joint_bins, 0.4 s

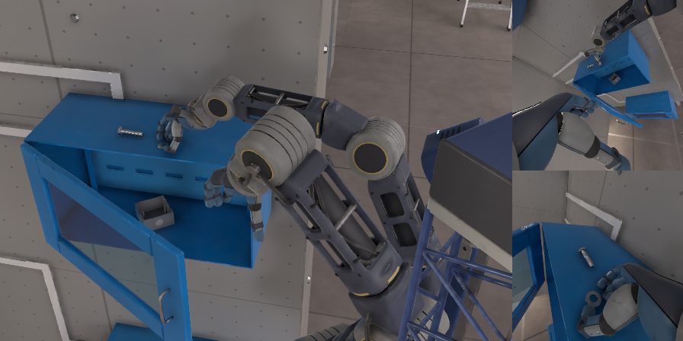R joints -17 22 19 69 -13 42 55, 746 202 1468, 7 54 -84, 99 -12 1, 21, tips 14 16 90, 14 63 91, 5 37 62, -9 34 55. L joints -9 -36 -29 70 -5 107 -23, 262 289 1648, 0 0 -100, -100 0 0, 81, tips 13 10 103, 18 -89 104, 3 -89 105, -11 -90 102. Torso joints 722. Camera -332 642 2234, 68 -44 -59, -54 -84 0

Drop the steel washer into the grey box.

128 128 128 128 128 128 128 43 128 132 127 128 123 127 128 128 128 128 128 128 128 128 128 128 128 128 128 255 128 128 128 128 128 128 128 128 128 128 128 128 128
